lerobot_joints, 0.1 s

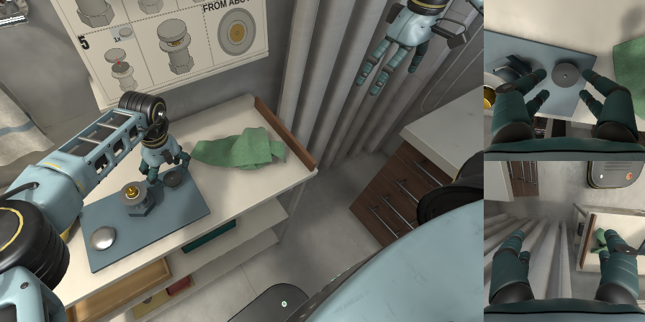R joints -40 84 66 112 -84 116 109, 348 -451 286, 0 0 -100, 0 100 0, 112, tips 19 -66 131, 19 66 131, -19 66 131, -19 -66 131. L joints 84 8 -101 59 -89 77 -32, 549 29 60, -1 1 -100, 12 -99 -1, 50, tips 19 33 131, 19 -33 131, -19 -32 131, -19 33 131. Torso joints 654. Base. Camera 144 81 630, 47 -33 -82, -58 -82 0
{"right_j1.pos": -39.6, "right_j2.pos": 84.3, "right_j3.pos": 65.8, "right_j4.pos": 112.3, "right_j5.pos": -84.0, "right_j6.pos": 115.7, "right_j7.pos": 108.9, "right_grip.pos": 100, "right_thumb_x.pos": 18.6, "right_thumb_y.pos": -65.8, "right_thumb_z.pos": 131.2, "right_index_x.pos": 18.6, "right_index_y.pos": 65.7, "right_index_z.pos": 131.2, "right_middle_x.pos": -18.6, "right_middle_y.pos": 65.7, "right_middle_z.pos": 131.2, "right_ring_x.pos": -18.6, "right_ring_y.pos": -65.7, "right_ring_z.pos": 131.2, "left_j1.pos": 84.4, "left_j2.pos": 7.6, "left_j3.pos": -101.2, "left_j4.pos": 59.0, "left_j5.pos": -88.6, "left_j6.pos": 77.3, "left_j7.pos": -31.5, "left_grip.pos": 45, "left_thumb_x.pos": 18.6, "left_thumb_y.pos": 33.2, "left_thumb_z.pos": 131.3, "left_index_x.pos": 18.6, "left_index_y.pos": -33.3, "left_index_z.pos": 131.1, "left_middle_x.pos": -18.6, "left_middle_y.pos": -32.2, "left_middle_z.pos": 130.6, "left_ring_x.pos": -18.6, "left_ring_y.pos": 32.6, "left_ring_z.pos": 131.2, "t1.pos": 654.0, "forward.pos": 0.0, "left.pos": 0.0, "turn_left.pos": 0.0}

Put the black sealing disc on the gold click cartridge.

{"right_j1.pos": -39.6, "right_j2.pos": 84.3, "right_j3.pos": 65.8, "right_j4.pos": 112.3, "right_j5.pos": -84.0, "right_j6.pos": 115.7, "right_j7.pos": 108.9, "right_grip.pos": 100, "right_thumb_x.pos": 18.6, "right_thumb_y.pos": -65.8, "right_thumb_z.pos": 131.2, "right_index_x.pos": 18.6, "right_index_y.pos": 65.7, "right_index_z.pos": 131.2, "right_middle_x.pos": -18.6, "right_middle_y.pos": 65.7, "right_middle_z.pos": 131.2, "right_ring_x.pos": -18.6, "right_ring_y.pos": -65.7, "right_ring_z.pos": 131.2, "left_j1.pos": 83.3, "left_j2.pos": 6.9, "left_j3.pos": -101.8, "left_j4.pos": 58.0, "left_j5.pos": -89.2, "left_j6.pos": 76.0, "left_j7.pos": -29.3, "left_grip.pos": 45, "left_thumb_x.pos": 18.8, "left_thumb_y.pos": 33.8, "left_thumb_z.pos": 131.4, "left_index_x.pos": 18.6, "left_index_y.pos": -33.5, "left_index_z.pos": 131.2, "left_middle_x.pos": -18.6, "left_middle_y.pos": -32.5, "left_middle_z.pos": 130.6, "left_ring_x.pos": -18.6, "left_ring_y.pos": 32.5, "left_ring_z.pos": 131.0, "t1.pos": 654.0, "forward.pos": 0.1, "left.pos": -0.2, "turn_left.pos": 0.0}
